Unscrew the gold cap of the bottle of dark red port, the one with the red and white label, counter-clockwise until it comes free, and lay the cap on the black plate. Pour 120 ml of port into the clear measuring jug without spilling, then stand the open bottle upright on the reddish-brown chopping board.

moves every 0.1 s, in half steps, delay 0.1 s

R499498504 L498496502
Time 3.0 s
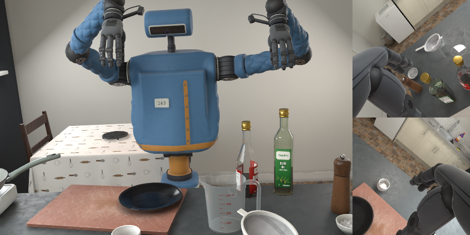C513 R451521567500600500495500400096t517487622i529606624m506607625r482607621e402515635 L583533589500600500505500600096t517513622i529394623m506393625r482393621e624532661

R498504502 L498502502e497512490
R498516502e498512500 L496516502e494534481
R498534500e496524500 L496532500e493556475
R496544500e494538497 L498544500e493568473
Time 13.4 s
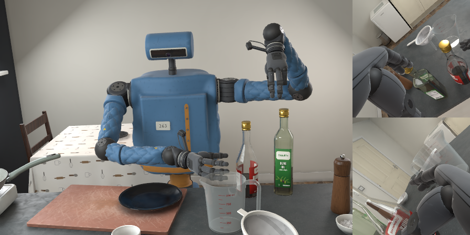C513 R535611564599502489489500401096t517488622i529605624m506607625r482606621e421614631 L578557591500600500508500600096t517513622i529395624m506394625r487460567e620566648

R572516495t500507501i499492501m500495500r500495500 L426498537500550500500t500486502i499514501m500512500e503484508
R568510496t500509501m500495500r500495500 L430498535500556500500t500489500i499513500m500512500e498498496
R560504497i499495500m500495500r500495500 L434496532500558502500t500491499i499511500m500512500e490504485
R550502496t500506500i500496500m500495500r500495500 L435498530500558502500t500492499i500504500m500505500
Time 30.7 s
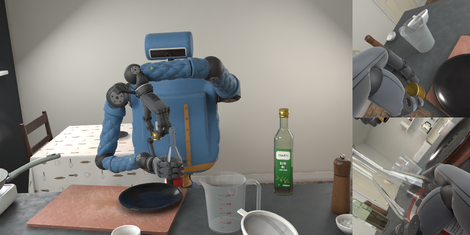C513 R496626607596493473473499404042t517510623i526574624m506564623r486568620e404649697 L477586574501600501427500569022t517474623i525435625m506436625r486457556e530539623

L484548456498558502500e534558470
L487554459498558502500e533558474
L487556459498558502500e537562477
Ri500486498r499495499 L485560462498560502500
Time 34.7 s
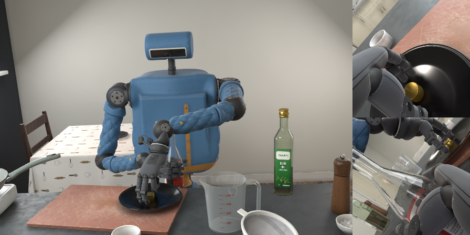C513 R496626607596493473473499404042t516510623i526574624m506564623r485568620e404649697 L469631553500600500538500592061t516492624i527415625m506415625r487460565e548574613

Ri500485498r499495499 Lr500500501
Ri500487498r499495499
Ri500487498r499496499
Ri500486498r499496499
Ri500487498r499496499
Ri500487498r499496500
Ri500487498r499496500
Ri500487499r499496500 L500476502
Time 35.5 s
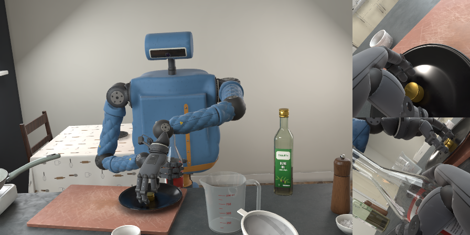C513 R496626607596493473473499404042t516510623i526573623m506564623r485569620e404649697 L469631553500600500538500592062t516493624i527414625m506414625r487460567e548574613

Ri500487499r499495499 L500438502
Ri500487498r499495499 L511406509
Ri500485498r499495499 L531394520e536442502
R502484502i500486498r499495499 L555400536
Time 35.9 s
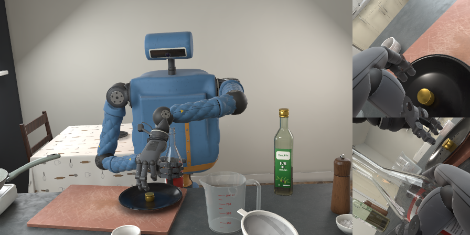C513 R496626607596493473473499404042t516510623i526574624m506564623r485569620e404649697 L470617554500600500538500592062t516493624i527414625m506414625r487460567e550569612

R502464498498502498500t503526497i500487498r499495499 L579416549
R501444494496506499500i500487498r499495499 L594432557
R501430494498506500500i500486498r499495499 L602444562
R501422492500506502500i501488499r499495499 L603450564e605472535
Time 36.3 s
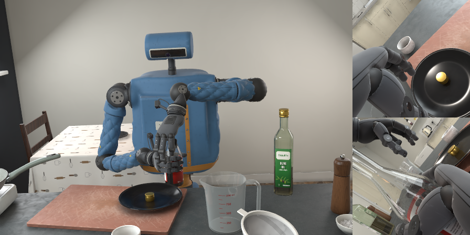C513 R496618606595491471470498405041t517511622i526573623m506564623r485568620e405649695 L488600564500600499538501592062t516493624i527414625m506414625r487460567e568558615

R501420490500508502500i501488499r499496499e509496446 L603452564
R498420482498508500500i501488499r499496499e517496441 L603452566
R498426470498508500500i501487498r499496499e518492433 L603452566
R497436458500510500500i501487498r499496500e521488427 L603452564
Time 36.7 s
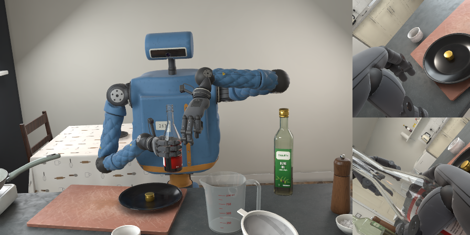C513 R495601602593491466465498406042t517511622i526574624m506564623r485568620e408648685 L510589577499600499538501592062t516493624i527414625m506414625r487460567e592553624

R495446446500510500500i501487498r499496500e521484429 L603452564
R494458438499510506500i501487498r499496500e513478428 L600452562
R494466434496510517500i501487499r499495499e501468425 L596452561
R494476434493510525500i501487499r499495499e491462425 L588458558
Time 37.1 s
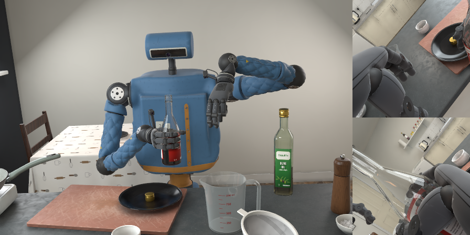C513 R495591589591493459459496409041t517511622i526574623m506564624r485569621e412645669 L533579590500600499538501592062t516493624i527414625m506414625r487460567e611552639

R492482436492508531500i501487499r499495499 L575462549
R492486438492508535500i501486498r499495499 L551474534
R492486438492510535500i500486498m500497499r499495499 L522486517
R492488438494510535500i500486498r499495499
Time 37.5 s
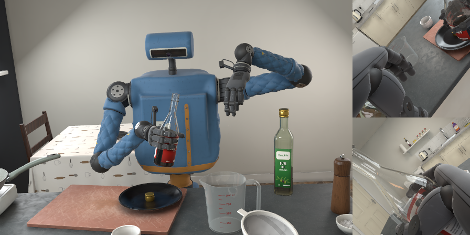C513 R494589576588509454456482412042t517511622i526574624m506564623r485568620e409636654 L546573599500600499538501592062t516493624i527414625m506414625r487460567e622554653

R490490439494508535500i501486498r499496499e489446443
R491490441494508535500i501487498r499496499e489446447
R491492441494508535500i501487498r499496499e496446452
R493494440496508535500i501487499r499496500e501446456
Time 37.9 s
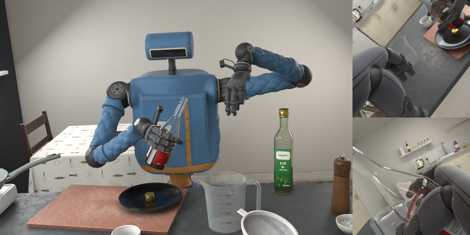C513 R492589562580528448457467416041t517511622i526574623m506564624r486568620e408625642 L547573599500600500538500592062t516493624i527414625m506414625r487460567e622554654

R490496439496510535500i501487499r499496500e503448459
R490498439496510535500i501487499r499496499e507448461
R488498439496508535500i501486498r499495499e510450465
R488500439498508534500t501525497i501486498r499495499e514450466 L498498502500502500500
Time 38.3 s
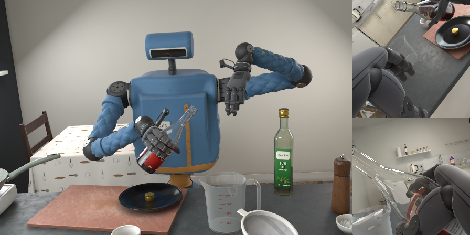C513 R490590545565548441462453420042t517511622i526574624m506564624r486568620e408614634 L547573599500600500538500592062t516493624i527414625m506414625r487460567e622554654

R488502437498508534500i501486498r499496499e518450468
R488504435498510536500i501486498r499496499e525450471
R486508433498510536500i501486498r499496499e531450472 L499496504
R488510433500508534500i501487499r499496499e537452475
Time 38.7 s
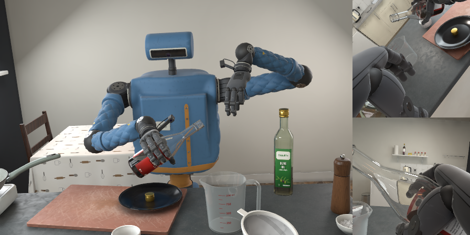C513 R487593530546562437471443423041t517511622i526574623m506564624r486568620e412604627 L547573599500600500539500592062t516493624i527414625m506414625r487460567e622554654

R490512433500508532500i501487499r499496500e545454476
R492512438500508530500i501487499r499496500e552456479
R495514446501506526500i501485498r499496499e557462485
R505516459501506522500i501485498r499495499e559470491
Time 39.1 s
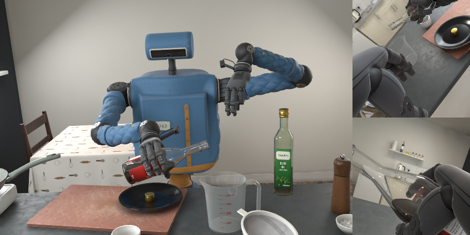C513 R484597515527571435481437424042t517511622i526574624m506564624r485568621e421594622 L547573599500600500539500592062t516493624i527414625m506414625r487460567e622554654

R513520476500504518500i501486498r499495499e556478493
R521520489502504516500i501487498r499496499e552484500
R520514498501504512500i501486498r499496499e544484501
R515510504501502508500i501486498r499496499e530490500
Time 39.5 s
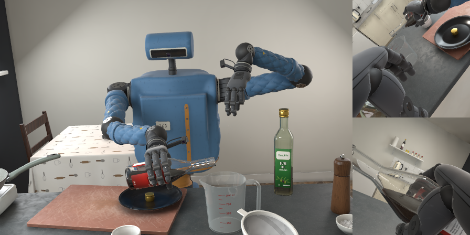C513 R486601509517574435486436424041t517511622i526574624m506564624r486568620e432590620 L547573599500600500539500592062t516493624i527414625m506414625r487460567e622554654

Ri501487499r499496499e514494500
Ri501487499r499496499
Ri501487499r499496500
Ri501485498r499496500
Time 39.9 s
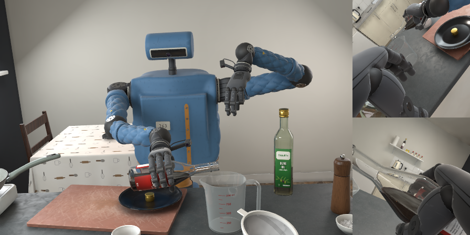C513 R488604509514574435487436424042t517511622i526574624m506564624r486568620e435589620 L547573599500600500539500592062t516493624i527414625m506414625r487460567e622554654

Rt500525498i501486498r499496500
Ri501486498r499495499
R495492507i501487498r499495499 L496496502
Ri501486498r499495499
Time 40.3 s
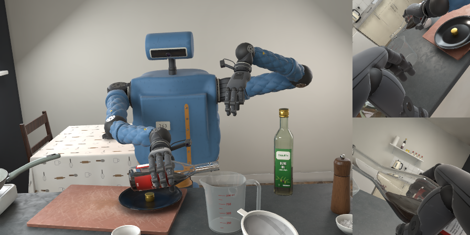C513 R488604509514574435487436424042t517510622i526574624m506564624r486568621e435589620 L547573599500600500539500592062t516493624i527414625m506414625r487460567e622554654

Ri501487498r499495499
Ri501487498r499495499
Ri501487498r499495499
Ri501487499r499495499
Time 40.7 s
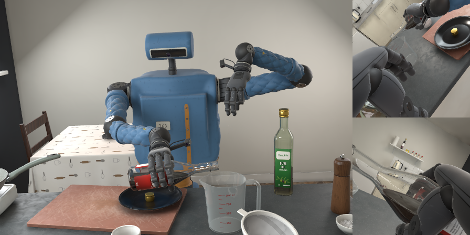C513 R488603509514574435487436424042t517510623i526573623m506564624r486568620e434589620 L547573599500600500539500592062t516493624i527414625m506414625r487460567e622554654

Ri501488499r499495499
Ri501487499r499495499
Ri501486498r499495499
Ri501486498r499496499
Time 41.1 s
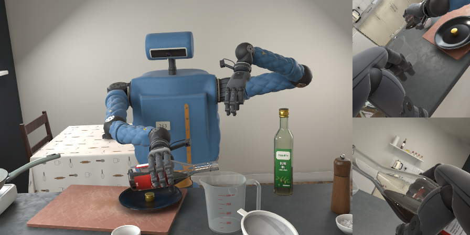C513 R488603509514574435487436424043t517510623i526574624m506564624r486568620e434589620 L547573599500600500539500592062t516493624i527414625m506414625r487460567e622554654

Ri501486498r499496499
Ri501487498r499496499
Ri501487498r499496499
Ri501487498r499496499
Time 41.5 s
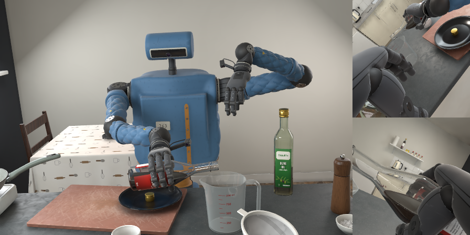C513 R488603509514574435487436424042t516510623i526573624m506564624r486568620e434589620 L547573599500600500539500592062t516493624i527414625m506414625r487460567e622554654

R497492504500500504500t501526497i501487498r499496499
R495488505501500508500i501487499r499496499
R495486507501500512500i501488499r499496500e503478496
R495484507502500514500i501487498r499496500e503472496
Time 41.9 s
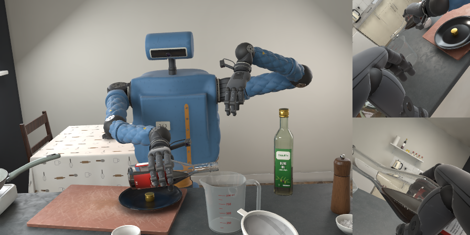C513 R488603509512575435489436424042t517511622i526574624m506564624r486568620e434588620 L547573599500600500539500592062t516493624i527414625m506414625r487460567e622554654

R497482504502500516500i501486498r499496499e510474497
R497482504502500516500i501486498r499495499e512476497
R499482504502500514500i501487498r499495499e512476499
R499480504502500514500i501487498r499496499e514476500
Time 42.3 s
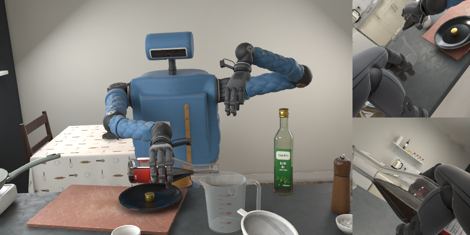C513 R487601509503576435497436424042t517511622i526573624m506564624r486568620e435583619 L547573599500600500539500592062t516493624i527414625m506414625r487460567e622554654

R499482506502500514500i501487498r499496499e514476498 L497496504
R499482506502500514500i501488499r499496499e514478500
R497484504503500512500i501488499r498496499e514480500
Ri501487498r498496499e512488501
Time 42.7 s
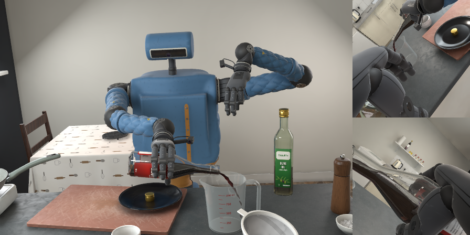C513 R487598509495577436503436423042t517511622i526574624m506564624r486568620e436579619 L547573599500600500539500592062t516493624i527414625m506414625r487460567e622554653

Ri501486498r498496500
Ri501486498r498496500
Ri501487498r498496500
Ri501487498r499495499
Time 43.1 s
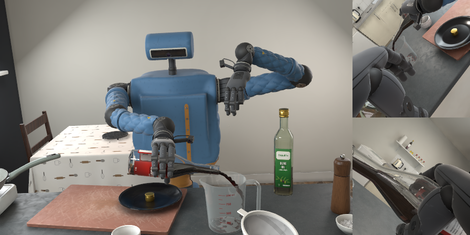C513 R487598509494577437504437423041t517511622i526573623m506564624r485568621e437577619 L547573599500600500539500592062t516493624i527414625m506414625r487460567e622554653

Ri501487498r499495499
Ri501488499r499495499
Ri501488499r498495499
Ri501487499r498495499
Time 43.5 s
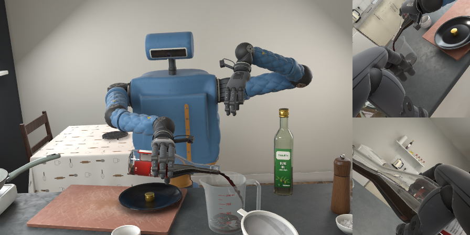C513 R487598509494577437504437423042t517511622i526574624m506564624r486568620e437577619 L547573599500600500539500592062t516493624i527414625m506414625r487460567e622554653

Ri501486498r498495499
Ri501486498r498496499
Ri501486498r498496499
Ri501486498r498496499
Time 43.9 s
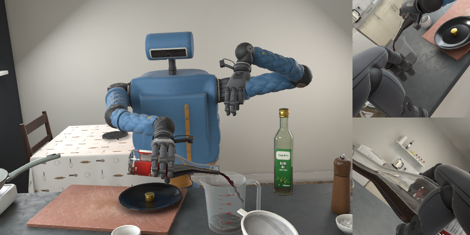C513 R487598509494577437504437422042t517511622i526574624m506564624r486568620e437577619 L547573599500600500539500592062t516493624i527414625m506414625r487460567e622554653

Rt502525497i501487498r498496499
Ri501487498r498496500
Ri501487498r498496500
Ri501487499r498496500
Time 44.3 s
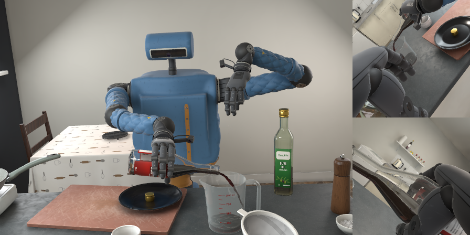C513 R487598509494577437504437422041t517511622i526573623m506564624r486568620e437577619 L547573599500600500539500592062t516493624i527414625m506414625r487460567e622554653

Ri501487499r498495499
Ri501487498r498495499
Ri501486498r498495499
Ri501486498r498496499
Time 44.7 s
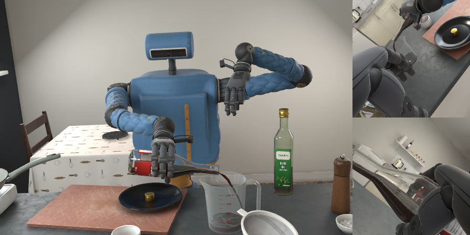C513 R487597509494577437504437422041t517511622i526573624m506564624r486568620e437577619 L547573599500600500539500592062t516493624i527414625m506414625r487460567e622554653

Rt501525498i501487499r498496499
R499494504500500498500i501487498r498496499
R497502504499500490500i501487498r498496499
R495514507497500478500i501486498r498496499e488514499
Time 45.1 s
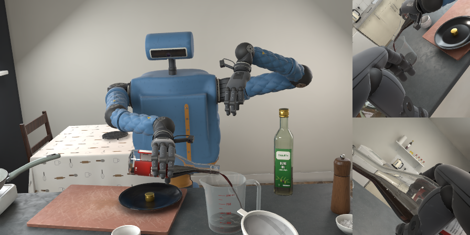C513 R487597509496577436503437423042t517511622i526574624m506564624r486568620e437577619 L547573599500600500539500592062t516493624i527414625m506414625r487460567e622554653

R495522505498500468500i501487498r498496500e484520500
R497524504498500464500t501526497i501487498r498496500e488528501
R502520504498500466500i501487498r498496500e495530505
R502514504498500470500i501488499r498495499e500526504
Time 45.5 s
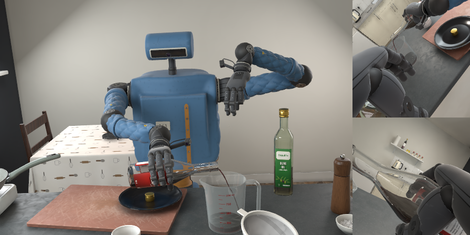C513 R488603509514575435488436424041t517511622i526573623m506564624r486568621e433582619 L547573599500600500539500592062t516493624i527414625m506414625r487460567e622554653

R503506506500500482500i501488499r498495499e504514501
Ri501488498r498495499
R499496504i501486498r498496499
Ri501487498r498496499
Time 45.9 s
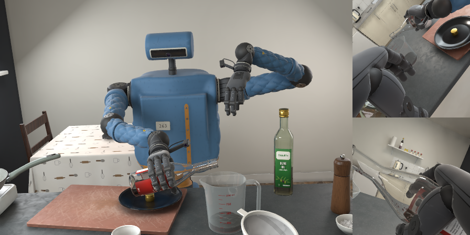C513 R489605509522572434480437425041t517511622i526573623m506564624r486568620e432586620 L547573599500600500539500592062t516493624i527414625m506414625r487460567e622554654

Ri501488499r498496499
R497494504i501487498r498496499
Ri501487498r498496499
Ri501487498r498496499
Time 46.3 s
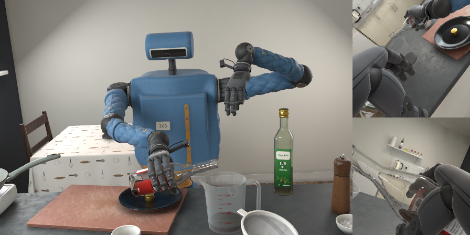C513 R489605509522572434481437425041t517511622i526573623m506564624r486568620e432586620 L547573599500600500539500592062t516493624i527414625m506414625r487460567e622554654

Rt500525497i501488499r498496500
Ri501488499r498496500
Ri501487498r498496500
Ri501486498r498495499
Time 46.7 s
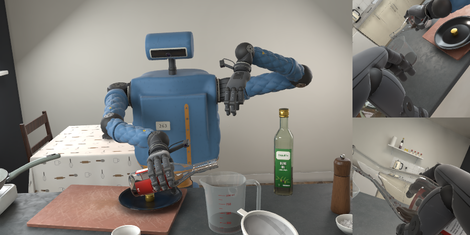C513 R489605509522572434481437425041t516511622i526574624m506564624r485569621e432586620 L547573599500600500539500592062t516493624i527414625m506414625r487460567e622554653

Ri501487498r498495499
Ri501487499r498495499
Ri501487499r498495499
Ri501487498r498495499
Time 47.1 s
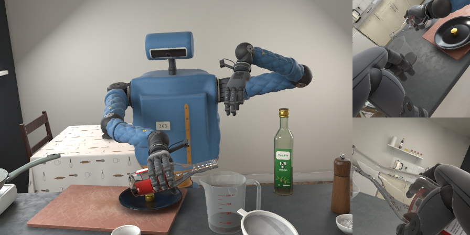C513 R489605509522572434481437425041t516511622i526574624m506564624r485568620e432586620 L547573599500600500539500592062t516493624i527414625m506414625r487460567e622554653

Rt501525498i501486498r498496499
Ri501486498r498496499
Ri501487498r498496499
Ri501487498r498496499
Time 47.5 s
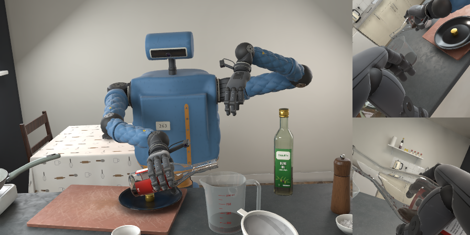C513 R489605509522572434481437425042t516510622i526573623m506564624r486568620e432586620 L547573599500600500539500592062t516493624i527414625m506414625r487460567e622554653

Ri501487498r498496499
R483478510499506490500i501488499r498496500
R460450517497516474500i501488499r498496500
R437442528495522462500i501488498r498496500
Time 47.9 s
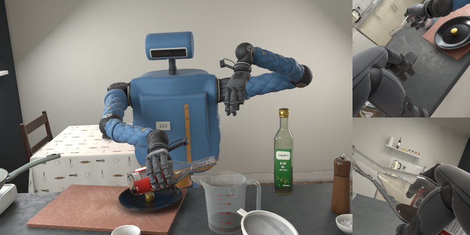C513 R487603510524570433474438426042t516510622i526573624m506564624r485568620e430586620 L547573599500600500539500592062t516493624i527414625m506414625r487460567e622554653

R429458543493524457500t502526497i501487498r498495499e429526511
R428476551491524457500i501487498r498495499e432540517
R432486553489524457500i501488499r498495499e444546521 L498498502
R436492550487526457500i501488499r498496499e457548524
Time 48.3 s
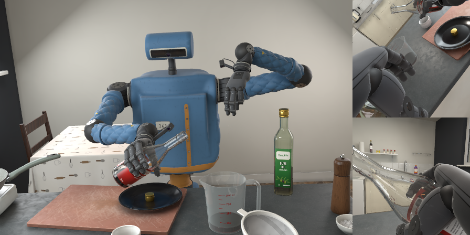C513 R472595519532556424443447437041t516511622i526573623m506564624r486568620e415592622 L547573599500600500539500592062t516493624i527414625m506414625r487460567e622554654

R438492550483526458500i501487498r498496499e465548527
R440496550481524458500i501487498r498496499e471548528
R439496548479524460500i501487498r498496499e479546527
R441498546479526462500i501487498r498496499e485544526
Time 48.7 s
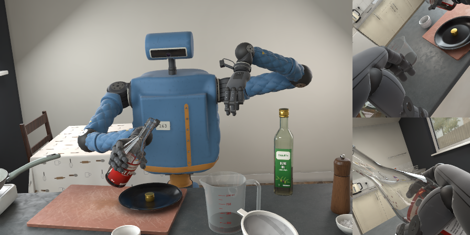C513 R459593529531535411418462457041t516511622i526573623m506564624r485568620e406603628 L547573599500600500539500592062t516493624i527414625m506414625r487460567e622554654

R441498546477526463500i501488499r498496500e491542525
R443496545473526463500i501488499r498497500e493540525
R441496546471526463500i501488499r498496500e499540526
R439498546474526467500i501486498r498496499e508550531
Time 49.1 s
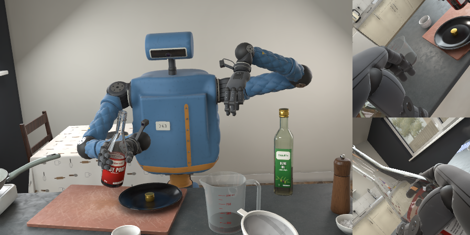C513 R446593538519509402404482479041t516511622i526574624m506564624r485569620e402612634 L547573599500600500539500592062t516493624i527414625m506414625r487460567e622554653

R435498546474526473500i501486498r498495499e517556538
R430502551482530482500i501486498r498495499e511552539
R422508556491532491500i501487498r498496499e503544540
R432526551498530498500i501487498r498496499e503542540
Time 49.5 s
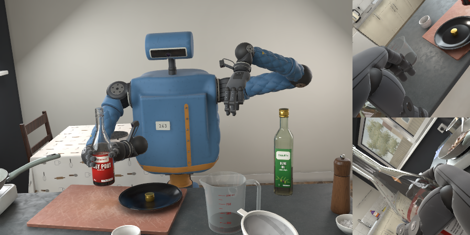C513 R431593549499492400400497501041t516511622i526574624m506564624r485568620e404623642 L547573599500600500539500592062t516493624i527414625m506414625r487460567e622554653

R454548534500524500500i501487498r498496499e512536533
R476558519500518500500t503525498i501488499r498497500e526534529
R491554507500512500500i501488499r498497500e529528523
R500538504i501488499r498497500
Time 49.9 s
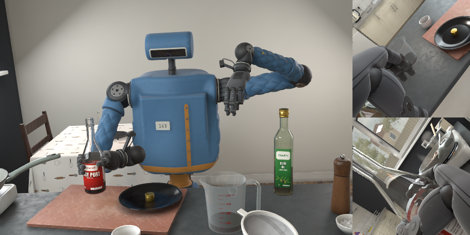C513 R421603555483491402402497517041t516511622i526574624m506564624r485569620e406632651 L547573599500600500539500592062t516493624i527414625m506414625r487460567e622554653

R500514502i501487498r498496499
R498500502i501486498r498496499
R498496502i501486498r498496499
Ri501487498r498497500
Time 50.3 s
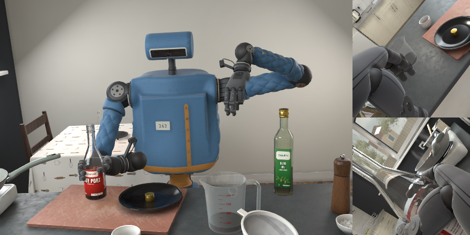C513 R421607555482491402402497519042t517511622i526574623m506564624r485568620e408634652 L547573599500600500539500592062t516493624i527414625m506414625r487460567e622554653

Ri501488498r498497500
Ri501487498r498497500
R500496500i501488499r498496499
Ri501488499r498496499
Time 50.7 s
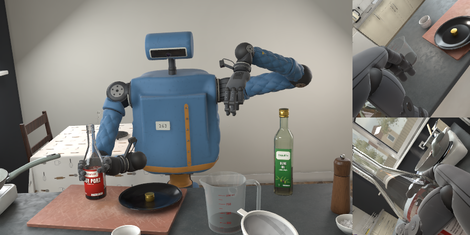C513 R421607555482491402402497519041t517511622i526573623m506564624r485569620e408634652 L547573599500600500539500592062t516493624i527414625m506414625r487460567e622554653

Ri501487499r498496499
Ri501486498r498497500
Ri501486498r498497500
R500498502i501486498r498497500
